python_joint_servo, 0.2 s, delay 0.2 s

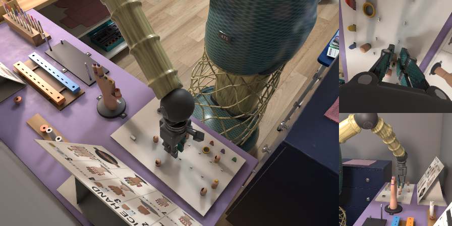R joints 121 8 56 104 -62 -58 -14, 643 138 877, 0 0 -100, 100 3 0, 17. Torso joints 553. Camera 952 375 1628, -44 -37 -82, -67 74 2
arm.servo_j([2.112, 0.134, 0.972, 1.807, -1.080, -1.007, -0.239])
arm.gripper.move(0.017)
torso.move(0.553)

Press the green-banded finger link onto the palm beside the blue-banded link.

arm.servo_j([2.146, 0.152, 0.988, 1.812, -1.047, -1.035, -0.259])
arm.gripper.move(0.000)
